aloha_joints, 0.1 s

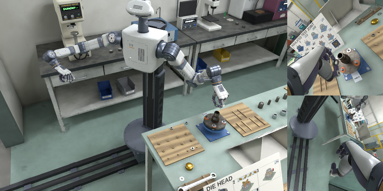R joints 17 65 -5 92 -74 99 76, 439 -421 968, 24 9 -97, -36 93 0, 22, tips 16 21 107, 17 72 108, 7 44 74, -10 40 66, -22 39 60. L joints -32 19 83 133 42 -99 12, 145 601 981, 1 0 -100, -55 -84 -1, 10, tips 18 -29 107, 18 -63 108, 6 -45 63, -10 -43 56, -22 -42 51. Torso joints 725. Base. Camera 1307 775 1906, -67 -41 -61, -52 85 -1
[-0.558, 0.339, 1.457, 2.321, 0.738, -1.719, 0.207, 0.10, 0.018, -0.029, 0.107, 0.018, -0.063, 0.108, 0.006, -0.045, 0.063, -0.010, -0.043, 0.056, -0.022, -0.042, 0.051, 0.296, 1.143, -0.086, 1.607, -1.287, 1.733, 1.329, 0.23, 0.016, 0.021, 0.107, 0.017, 0.072, 0.108, 0.007, 0.044, 0.074, -0.010, 0.040, 0.066, -0.022, 0.039, 0.060, 0.725, 0.000, 0.000, 0.000]

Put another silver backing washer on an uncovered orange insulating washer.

[-0.560, 0.235, 1.451, 2.280, 0.692, -1.615, 0.134, 0.00, 0.017, -0.032, 0.105, 0.019, -0.057, 0.105, 0.006, -0.045, 0.064, -0.011, -0.043, 0.056, -0.022, -0.042, 0.051, 0.300, 1.143, -0.087, 1.607, -1.287, 1.735, 1.331, 0.23, 0.016, 0.022, 0.107, 0.017, 0.073, 0.108, 0.007, 0.044, 0.074, -0.010, 0.040, 0.066, -0.021, 0.039, 0.060, 0.725, 0.000, 0.000, 0.000]
